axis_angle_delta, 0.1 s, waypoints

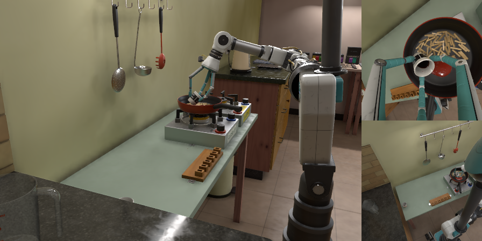R 532 -423 984, 36 19 -91, -80 -44 -41, 45, tips 0 -28 199, 25 15 199, -25 15 199. Camera 142 1017 1357, 29 -90 -31, -95 -31 1

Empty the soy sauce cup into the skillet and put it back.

position: -0.3 -0.9 -0.8; rotation: 0.47 -0.88 0.00 14.3; gripper: 3.1; thumb: 0.0 1.1 -0.3; index: -1.5 -0.7 -0.4; middle: 1.4 -0.8 -0.4
